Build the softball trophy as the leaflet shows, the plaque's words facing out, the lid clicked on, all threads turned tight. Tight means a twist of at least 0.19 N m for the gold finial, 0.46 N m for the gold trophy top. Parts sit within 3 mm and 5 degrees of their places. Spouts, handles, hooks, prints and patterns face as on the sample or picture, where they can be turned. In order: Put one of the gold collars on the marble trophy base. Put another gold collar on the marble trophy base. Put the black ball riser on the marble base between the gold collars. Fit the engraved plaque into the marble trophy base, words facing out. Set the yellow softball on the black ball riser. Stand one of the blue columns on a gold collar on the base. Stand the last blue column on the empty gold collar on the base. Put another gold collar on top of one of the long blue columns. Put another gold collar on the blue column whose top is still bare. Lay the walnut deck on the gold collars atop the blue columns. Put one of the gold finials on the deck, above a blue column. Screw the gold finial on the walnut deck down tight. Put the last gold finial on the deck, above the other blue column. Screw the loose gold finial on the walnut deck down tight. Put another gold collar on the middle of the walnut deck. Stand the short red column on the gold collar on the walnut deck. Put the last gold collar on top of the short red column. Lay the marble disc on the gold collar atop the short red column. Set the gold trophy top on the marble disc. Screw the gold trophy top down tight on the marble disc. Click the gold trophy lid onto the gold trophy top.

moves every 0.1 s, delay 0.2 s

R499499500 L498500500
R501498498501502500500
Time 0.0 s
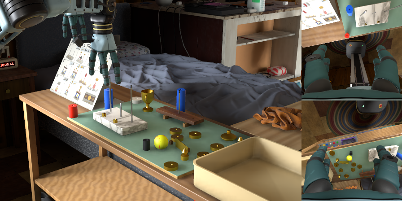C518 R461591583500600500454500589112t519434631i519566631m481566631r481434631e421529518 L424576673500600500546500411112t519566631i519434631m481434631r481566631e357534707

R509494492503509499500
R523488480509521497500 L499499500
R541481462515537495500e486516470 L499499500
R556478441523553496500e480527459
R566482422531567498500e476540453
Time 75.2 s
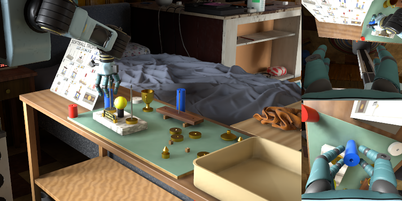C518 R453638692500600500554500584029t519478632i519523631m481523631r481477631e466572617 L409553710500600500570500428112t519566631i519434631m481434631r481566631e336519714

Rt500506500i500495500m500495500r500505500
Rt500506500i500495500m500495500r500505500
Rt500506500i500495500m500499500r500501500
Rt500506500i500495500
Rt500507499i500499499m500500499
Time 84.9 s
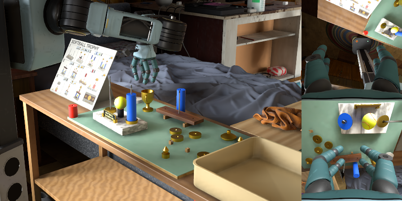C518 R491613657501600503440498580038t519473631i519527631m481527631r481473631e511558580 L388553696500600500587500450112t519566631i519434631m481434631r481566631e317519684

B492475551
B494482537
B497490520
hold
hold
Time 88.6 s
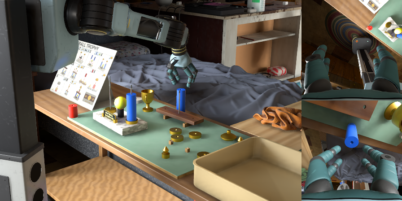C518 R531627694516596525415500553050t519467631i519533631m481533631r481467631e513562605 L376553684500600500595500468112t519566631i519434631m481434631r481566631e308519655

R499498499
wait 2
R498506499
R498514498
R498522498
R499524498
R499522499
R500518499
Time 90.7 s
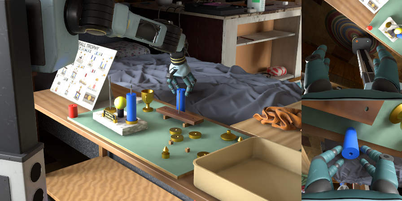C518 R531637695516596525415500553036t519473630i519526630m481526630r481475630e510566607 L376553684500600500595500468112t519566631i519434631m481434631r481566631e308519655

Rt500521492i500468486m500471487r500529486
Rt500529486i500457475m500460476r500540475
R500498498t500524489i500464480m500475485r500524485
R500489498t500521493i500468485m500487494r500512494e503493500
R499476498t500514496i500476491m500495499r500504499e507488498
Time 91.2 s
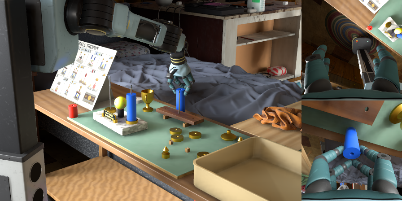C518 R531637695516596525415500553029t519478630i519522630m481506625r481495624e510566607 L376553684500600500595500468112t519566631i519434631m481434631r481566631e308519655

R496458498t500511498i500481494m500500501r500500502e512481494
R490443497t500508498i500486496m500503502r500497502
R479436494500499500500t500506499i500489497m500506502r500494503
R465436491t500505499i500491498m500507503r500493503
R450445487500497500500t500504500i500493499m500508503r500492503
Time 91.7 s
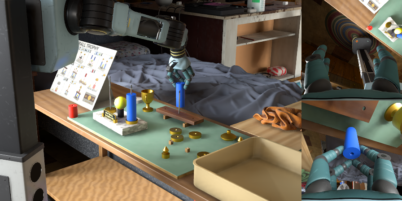C518 R530627694516595525415500553030t519477630i519523631m481507626r481493626e513561605 L376553684500600500595500468112t519566631i519434631m481434631r481566631e308519655

R439454484500497500500t500503500i500494499m500507502r500494502
R431464482500496500500i500495499r500495501
R427469482499496501500t500503500m500504501r500496501
R425472481499495501500i500496499m500503501e497492508
R425473482499495501500t500502500r500497501
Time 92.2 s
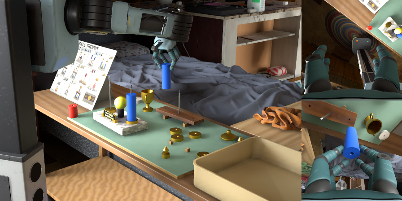C518 R513607690515595526414500551032t519476631i519524631m481517630r481484630e518555600 L376553684500600500595500468112t519566631i519434631m481434631r481566631e308519655

R424473481499495501500t500502499i500497499
R424474481499496501500m500502500
R424474481500496501500
R426475482500496500500m500501500
R434477483500496500500t500505499i500492498m500496499r500504499
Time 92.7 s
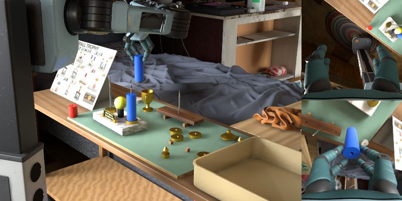C518 R485597684513595527411500545033t519475631i519524631m481520631r481481631e516552603 L376553684500600500595500468112t519566631i519434631m481434631r481566631e308519655

R444481486499496500500t500508498i500487497m500491498r500508497
R461490489t500509498i500486496m500491497r500509497
R476498493t500507498i500489497m500495498r500505498
R488502496500499501500t500505499i500492498m500501500r500499500
Rt500504499i500493498m500504501r500496501
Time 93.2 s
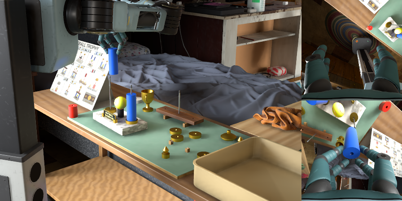C518 R461589678513595527409500541031t519476631i519523631m481514629r481487629e509551612 L375553684500600500595500468112t519566631i519434631m481434631r481566631e308519655

Rt500503499i500494499m500505502r500495502
Ri500495499m500505502r500495502
Ri500496499
Rt500503500
Ri500494499
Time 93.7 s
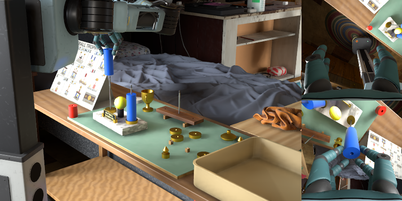C518 R458590677512596527409500540032t519476631i519524631m481517630r481484630e508551614 L376553684500600500595500468112t519566631i519434631m481434631r481566631e308519655

Rt500504499i500493498m500499499r500501499
R501500498t500504499i500494499m500499500r500501500
R502500498t500503499i500495499m500501500r500499500
Ri500496499
hold
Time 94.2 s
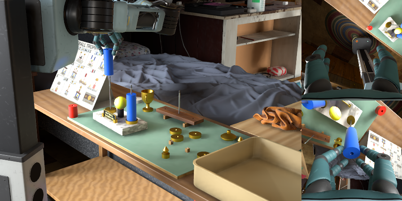C518 R458590677512596527409500540032t519476631i519524631m481518630r481483630e508552613 L376553684500600500595500468112t519566631i519434631m481434631r481566631e308519655

hold
R500500499t500504500i500493499m500499500r500501500
Rt500505499i500491498m500497499r500503499
Rm500496499r500504499
R500501498t500504499i500494498m500499500r500501500
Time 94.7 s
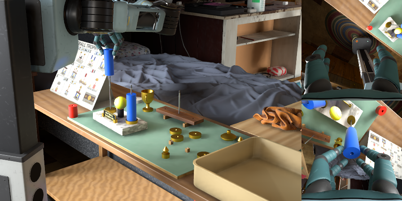C518 R458590677512596527409500540032t519476631i519524631m481519630r481482630e509552613 L376553684500600500595500468112t519566631i519434631m481434631r481566631e308519655

R501504497501500501500t500503499m500501500r500499500
R501507497i500495499m500503501r500497501
R501510497t500502500i500496499
R501515498e502504497
R501522498m500502500e501507497
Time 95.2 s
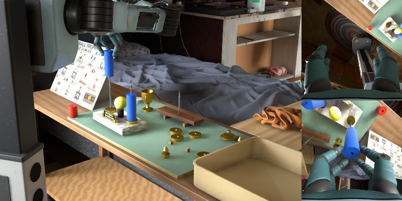C518 R458592677511596528409499540032t519476631i519524631m481518630r481483630e509552613 L376553684500600500595500468112t519566631i519434631m481434631r481566631e308519655

R501531499i500497499r500499500e501511496
R501538499e500515496
R500544499r500499500e499517496
R500547498
R500548498r500499500
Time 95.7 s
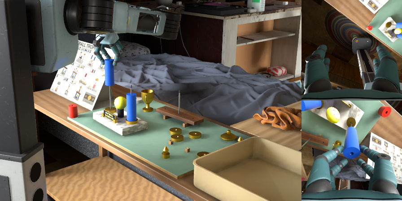C518 R458602677511596528409499540033t519476632i519524631m481520630r481481630e509555611 L376553684500600500595500468112t519566631i519434631m481434631r481566631e308519655

R500547498
R500542498
R500535498
R500526498i500496499
R500519499m500499500r500501500
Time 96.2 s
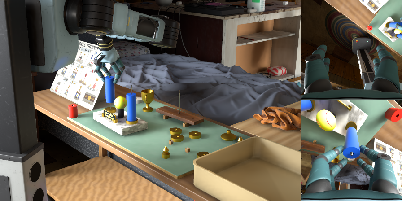C518 R458620677511596527409499540033t519476632i519524631m481520630r481480630e508562610 L376553684500600500595500468112t519566631i519434631m481434631r481566631e308519655

R500512499t500503499
hold
hold
hold
R500500498i500495499
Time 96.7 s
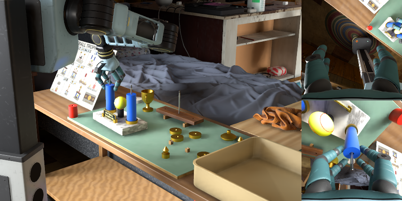C518 R458626677511595528409499540032t519476631i519524631m481520630r481481630e508566609 L376553684500600500595500468112t519566631i519434631m481434631r481566631e308519655

Rr500501500
Ri500494499m500499500
Rt500501500i500497500
R500500499t500501500i500501500m500501500r500499500
Rt500498500i500503500m500503500r500497500
Rt500496500i500504500m500505500r500495500
Rt500489500i500510500m500512501r500486501
Rt500487500i500512500m500516501r500483501
hold
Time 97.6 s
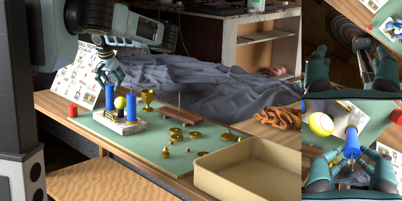C518 R458626677511596528409499540038t519473631i519527631m481522630r481479630e508566609 L376553684500600500595500468112t519566631i519434631m481434631r481566631e308519655

Rt500495500m500509500r500491500
Ri500502500
hold
R500494499
R500484499
R501468499
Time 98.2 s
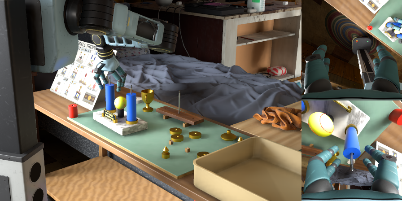C518 R458626677511596528409499540060t519462631i519538631m481537631r481463631e508566609 L376553684500600500595500468112t519566631i519434631m481434631r481566631e308519655

R503451498
R509445496498501501500
R517449493495501502500e512476496
R528467488491502504500
R540489484487502506500
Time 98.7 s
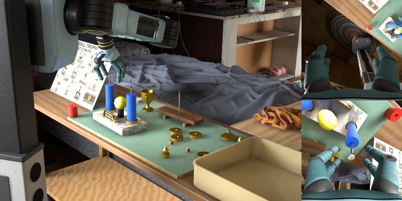C518 R459614677511596528409498540060t519462631i519538631m481538631r481462631e509562609 L376553684500600500595500468112t519566631i519434631m481434631r481566631e308519655

R550510478484503507500
R557524472482503508500
R559531466481503509500
R559534460481503509500
R556534456481504509500
